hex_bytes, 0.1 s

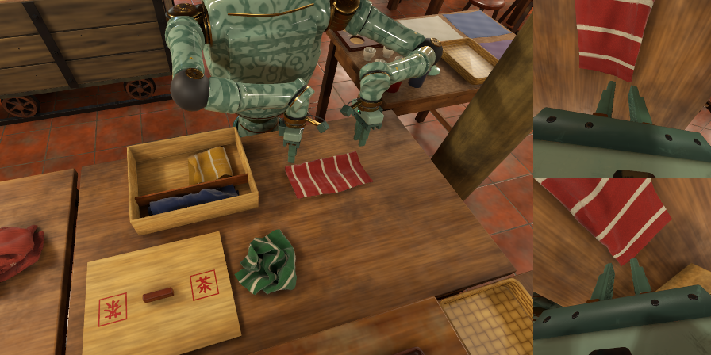R 101 745 651, 1 98 -17, -23 -16 -96, 27. L 320 724 706, 4 99 -16, -27 17 95, 23. Base. Camera 813, 2 80 60, 100 -3 0

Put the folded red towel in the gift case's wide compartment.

81082680A8117E98CEBB77E77D37E07D57FF800CB5800800800
